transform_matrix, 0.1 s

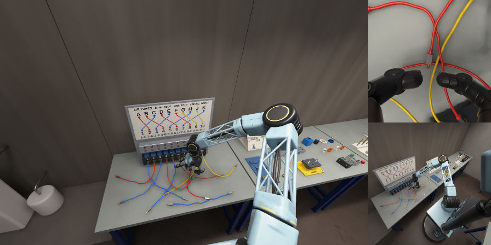R 652 31 113, 0 0 -100, 58 81 0, 19, tips 0 -22 158, 30 125 157, 0 20 160, -30 125 157. Base. Head -9 36. Camera 27 190 1003, 80 -12 -58, -15 -99 0
matrix: -0.814 0.582 0.001 0.652 0.582 0.814 0.002 0.031 0.000 0.002 -1.000 0.113; gripper: 0.019; thumb: 0.000 -0.022 0.158; index: 0.030 0.125 0.157; middle: 0.000 0.020 0.160; ring: -0.030 0.125 0.157
base: 0.000 0.000 0.000
head: -0.151 0.621

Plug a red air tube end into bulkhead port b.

matrix: -0.803 0.596 0.001 0.645 0.596 0.803 0.002 0.035 0.000 0.002 -1.000 0.088; gripper: 0.018; index: 0.030 0.125 0.156; ring: -0.030 0.124 0.157
head: -0.154 0.622
